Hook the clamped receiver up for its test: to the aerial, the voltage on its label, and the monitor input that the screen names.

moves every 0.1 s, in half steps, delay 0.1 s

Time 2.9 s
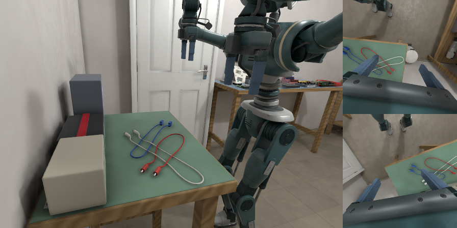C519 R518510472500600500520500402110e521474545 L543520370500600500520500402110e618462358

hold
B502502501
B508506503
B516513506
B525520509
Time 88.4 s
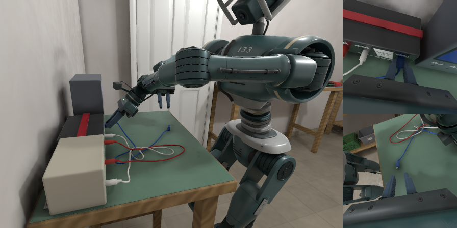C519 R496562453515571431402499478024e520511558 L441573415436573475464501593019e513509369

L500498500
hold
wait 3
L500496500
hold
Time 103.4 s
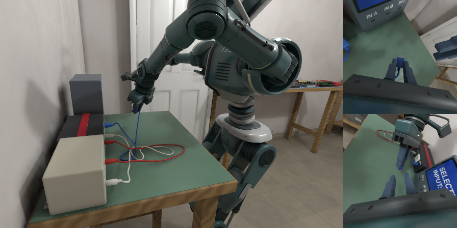C519 R465552465497557418428442462024e504514575 L461565445464583543547476585019e518475374

R492492523508520484500 L478510507491478514500
R494494519507516486500 L489508507493482508500
R492494516505516487500 L486506510495484509500
R489494520505520485500 L478506514495480513500e480538489
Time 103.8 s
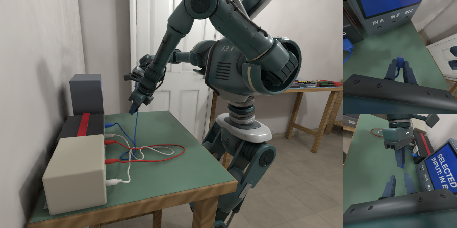C519 R463550470493562422418452470024e507512577 L457567447452582532537485592019e517468390

R488492528507524479500 L471506517492474518500e475546500
R488490534506526477500 L469506523492468518500e471552511
R486488533504526476500 L469504521492466516500e473552518
R487490532504526476500 L473504518495464513500e474554521
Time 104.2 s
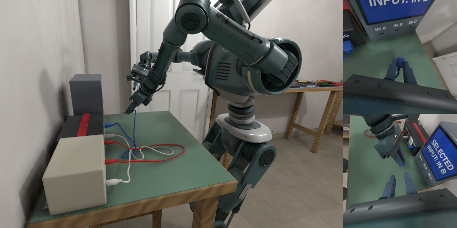C519 R461548476489566426407467485024e510510579 L451568451438577515517495598019e511478392

R486490533502526475500 L475504519496464511500e475560523
R486490533500528475500 L473506516496464511500e476566526
R487490532500528475500 L473506516496464511500e479570531
R487488532500526477500 L469508511497464509500e484566535
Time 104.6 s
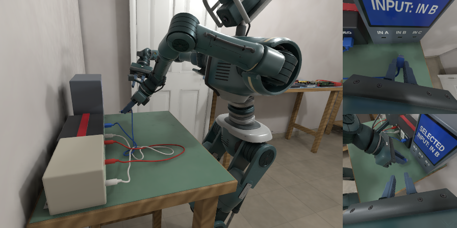C519 R458546483487569429401485504024e513509580 L446570453431573494490498600019e507491397

R488490530498524476500 L465512503498464506500e487566538
R490494522498518482500 L461510497499472504500e493554527
R495496515498512489500 L460508493499480502500e497546516
R497498508500506494500 L467504491e497532508
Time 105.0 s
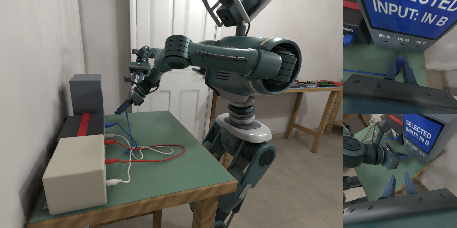C519 R456544488487570430402499518024e515509581 L438573453433571478469500595019e505504404

L477502492500496500500e500514500
R500500500500500500500 L489498496e499502502
Le499500502
hold
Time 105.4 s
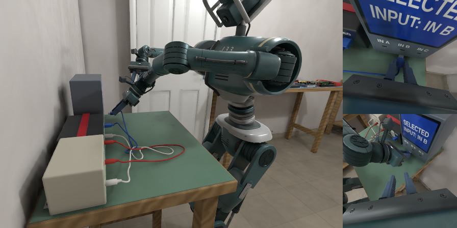C519 R456544489487570430402500519024e515509581 L435573451433571477467500595019e505505404

hold
hold
L492498499500498500500
L484498497500496500500
L482498498500494500500
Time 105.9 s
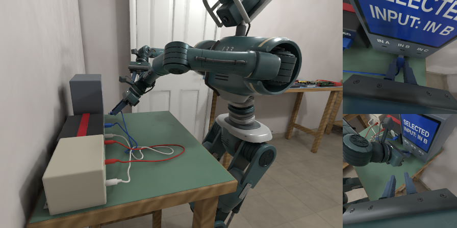C519 R456544489487570430402500519024e515509581 L434573451434571476466500594019e505506405

L484498497
L484498497
L483498494
L481498494
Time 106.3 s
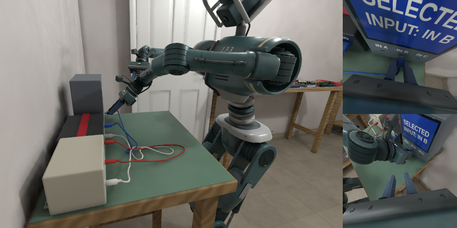C519 R456544489487570430402500519024e515509581 L431573450435572475464500593019e505507406

L474496491
L468496489
L467496491
hold
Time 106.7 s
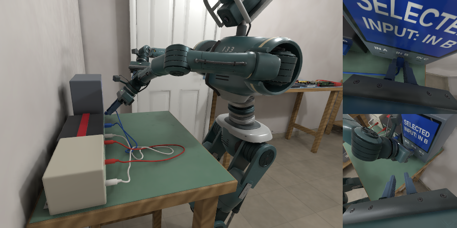C519 R456544489486570430402500519024e515509581 L430573450436573475464501593019e505507407

hold
L479496495
L485496495
L492498497
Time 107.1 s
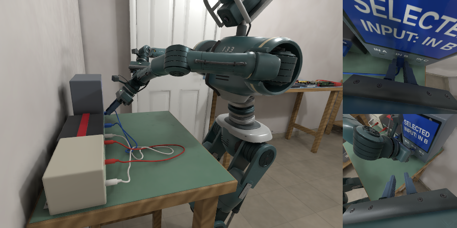C519 R456544489487570430402500519024e515509581 L429573449436573475464501593019e505508407

L500498500
L501498503
L501498503499500502500
hold
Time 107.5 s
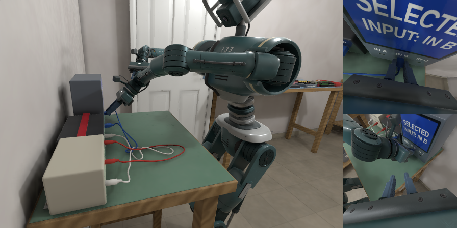C519 R456544489487570430402500519024e515509581 L429573449435571475464500593019e505507406

hold
L502498501500500500515
hold
hold
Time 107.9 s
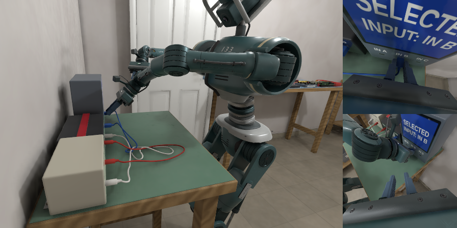C519 R456544489487570430402500519024e515509581 L429573450435571475464500593027e505507406

hold
L498500499
hold
R500498500500500500536 L504496501
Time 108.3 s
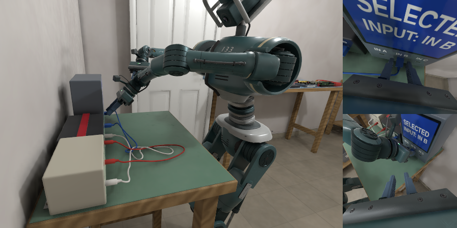C519 R456544489487570430402500519024e515509581 L429572450435571474464500593034e505507406

L509488503
L520478505500502500500
L534466505500504500500
L549462504500510500526
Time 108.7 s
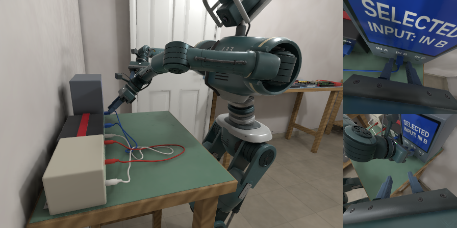C519 R456544489487570430402500519051e515509581 L433568451434571476465500594034e505503404

L565462501500520500500
L574468494500528500500
L579472491498532499500
L580476489498534499500e518456436
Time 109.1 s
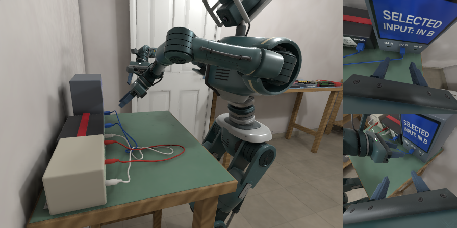C519 R456544489487570430402500519060e515509581 L448560451430571488483500599060e506494391

L577476490500534500500
L565480490500528500500
L546486495501520498500
L526494498499510497500
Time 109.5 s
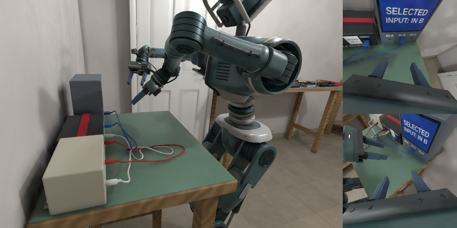C519 R456544489487570430402500519060e515509581 L460556449429570502502500600060e510489382

L511498499
L502500501500502500500
hold
L500500500500500500500
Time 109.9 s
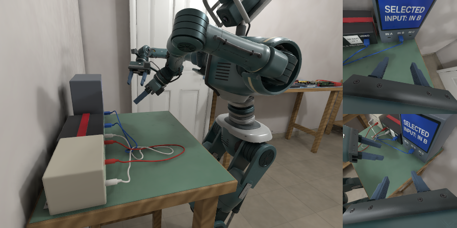C519 R456544489487570430402500519060e515509581 L462555449429571504506500600060e511488379

L500500500
hold
hold
hold
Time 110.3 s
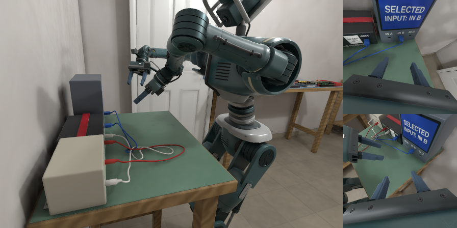C519 R456544489487570430402500519060e515509581 L462555449429571504506500600060e511488380

hold
hold
hold
hold
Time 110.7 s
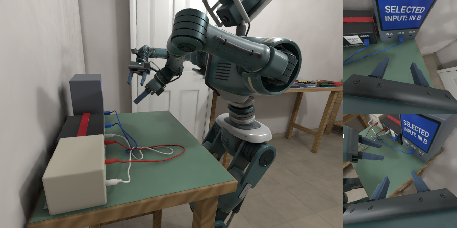C519 R456544489487570430402500519060e515509581 L462555449429571504506500600060e511488380

done
